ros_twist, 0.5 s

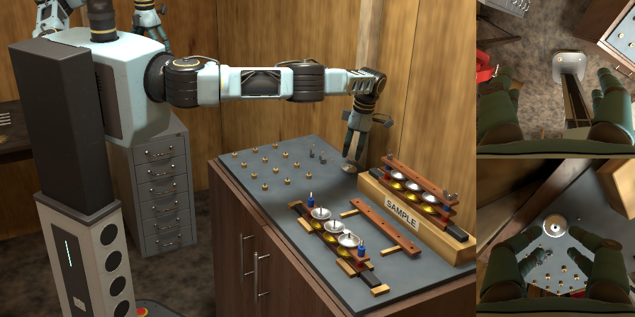R 545 -446 85, -5 14 -99, -95 -32 1, 35, tips 19 -26 131, 19 26 131, -19 26 131, -19 -26 131. L 362 172 332, 0 0 -100, 0 -100 0, 112, tips 19 66 131, 19 -66 131, -19 -66 131, -19 66 131. Base. Camera -776 -1010 831, 70 53 -48, 59 -81 -2

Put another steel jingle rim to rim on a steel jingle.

right_twist: {linear: {x: -0.001, y: 0.002, z: -0.027}, angular: {x: 0.00, y: 0.00, z: 0.00}}
right_gripper: {position: 0.035}
right_thumb: {thumb_x: 0.000, thumb_y: 0.000, thumb_z: 0.000}
right_index: {index_x: 0.000, index_y: 0.000, index_z: 0.000}
right_middle: {middle_x: 0.000, middle_y: 0.000, middle_z: 0.000}
right_ring: {ring_x: 0.000, ring_y: 0.000, ring_z: 0.000}
left_twist: {linear: {x: 0.000, y: 0.000, z: 0.000}, angular: {x: 0.00, y: 0.00, z: 0.00}}
left_gripper: {position: 0.112}
left_thumb: {thumb_x: 0.000, thumb_y: 0.000, thumb_z: 0.000}
left_index: {index_x: 0.000, index_y: 0.000, index_z: 0.000}
left_middle: {middle_x: 0.000, middle_y: 0.000, middle_z: 0.000}
left_ring: {ring_x: 0.000, ring_y: 0.000, ring_z: 0.000}
cmd_vel: {linear: {x: 0.000, y: 0.000}, angular: {z: 0.000}}
